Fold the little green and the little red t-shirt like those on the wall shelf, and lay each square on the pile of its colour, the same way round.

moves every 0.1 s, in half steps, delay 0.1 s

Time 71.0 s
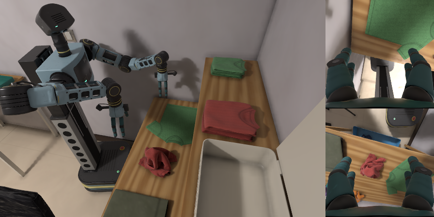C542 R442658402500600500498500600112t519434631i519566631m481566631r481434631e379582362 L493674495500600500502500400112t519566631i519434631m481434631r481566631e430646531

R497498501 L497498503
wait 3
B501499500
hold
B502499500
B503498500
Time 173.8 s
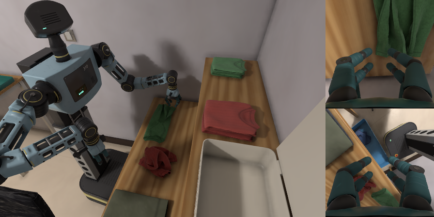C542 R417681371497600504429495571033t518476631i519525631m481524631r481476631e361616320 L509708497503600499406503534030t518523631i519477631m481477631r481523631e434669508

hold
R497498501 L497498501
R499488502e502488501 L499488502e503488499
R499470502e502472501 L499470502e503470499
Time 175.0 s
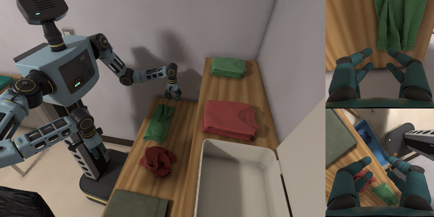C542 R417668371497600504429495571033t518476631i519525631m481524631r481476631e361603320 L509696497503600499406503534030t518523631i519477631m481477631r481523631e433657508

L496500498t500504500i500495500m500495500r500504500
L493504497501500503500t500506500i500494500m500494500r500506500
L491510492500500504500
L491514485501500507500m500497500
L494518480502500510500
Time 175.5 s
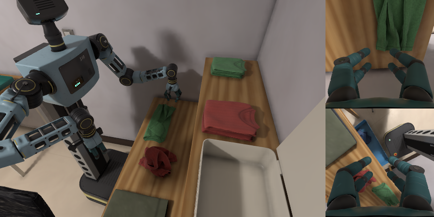C542 R417668371497600504429495571033t518476631i519525631m481524631r481476631e361603320 L508697496501600500406501534040t518529631i519472631m481472631r481528631e433657507

L495522476502500510500
L497526472503500512500
L496530468503500512500
L498532469503500514500
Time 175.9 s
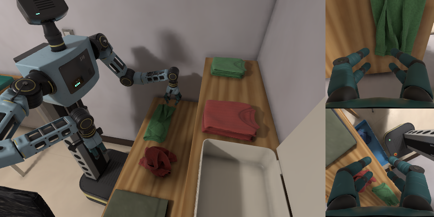C542 R417668371497600504429495571033t518476631i519525631m481524631r481476631e361603320 L508701491494600501406494534042t518529631i519471631m481471631r481529631e436656504

L498532469503500514500
L499532473503500514500
L497530477503500512500
L499530482503500512500
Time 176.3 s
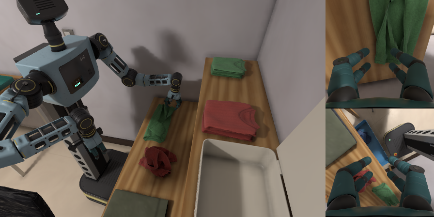C542 R417668371497600504429495571033t518476631i519525631m481524631r481476631e361603320 L508707486486599503407486534042t518529631i519471631m481471631r481529631e441653500

L501528487503500512500
L501526494502500512500
L499526497502500510500
L500526500502502510500
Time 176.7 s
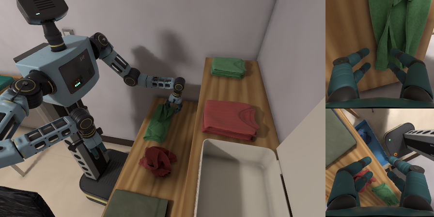C542 R417668371497600504429495571033t518476631i519525631m481524631r481476631e361603320 L508712484478597505408478534042t518529631i519471631m481471631r481529631e445650497

L499526502502502510500
L498520504502500510500
L496516505
L493508506501500503500
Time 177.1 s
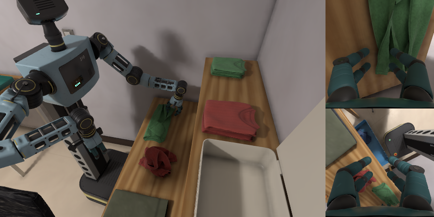C542 R417668371497600504429495571033t518476631i519525631m481524631r481476631e361603320 L508716484472596507410472534042t518529631i519471631m481471631r481529631e449646496

L491502507
L484500511
L479500513
L475500513
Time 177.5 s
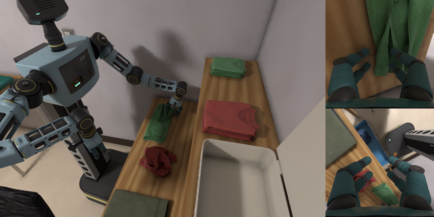C542 R417668371497600504429495571033t518476631i519525631m481524631r481476631e361603320 L506717485472596507410471534042t518529631i519471631m481471631r481529631e447648497

L472498514
L472498514
L473496517
L474496515
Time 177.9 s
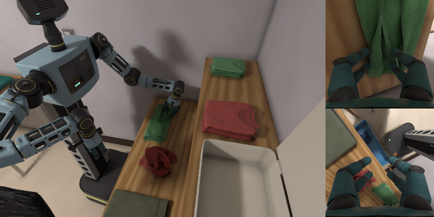C542 R417668371497600504429495571033t518476631i519525631m481524631r481476631e361603320 L502717487472596507410472534042t518529631i519471631m481471631r481529631e442652499

L476496516
hold
hold
hold
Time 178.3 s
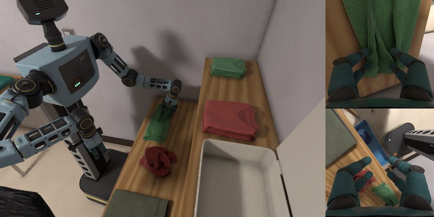C542 R417668371497600504429495571033t518476631i519525631m481524631r481476631e361603320 L499716489472596507410472534042t518529631i519471631m481471631r481529631e439654501

hold
hold
L502498501
L504498500
L510498498
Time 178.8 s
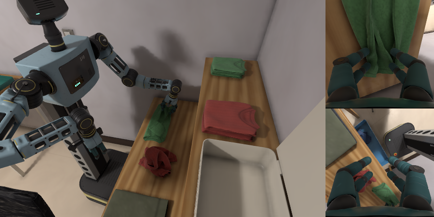C542 R417668371497600504429495571033t518476631i519525631m481524631r481476631e361603320 L499716490472596507410471534042t518529631i519471631m481471631r481529631e440654501

L514496497
L514494497
L512492498
L506490501501496498500
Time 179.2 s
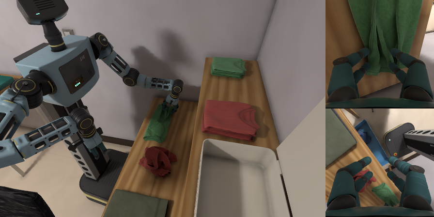C542 R417668371497600504429495571033t518476631i519525631m481524631r481476631e361603320 L501716489472596507410471534042t518529631i519471631m481471631r481529631e442652500

L501484503500494496500
L498476506500488491500
L496470509501482487500
L493466512502474486500
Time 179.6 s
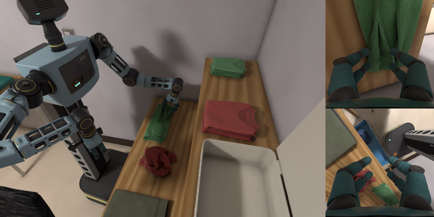C542 R417668371497600504429495571033t518476631i519525631m481524631r481476631e361603320 L502712489475597506407475528042t518529631i519471631m481471631r481529631e440654501

L493464512503470484500
L492464514503468482500
L494466515503468484500
L494474515502468486500
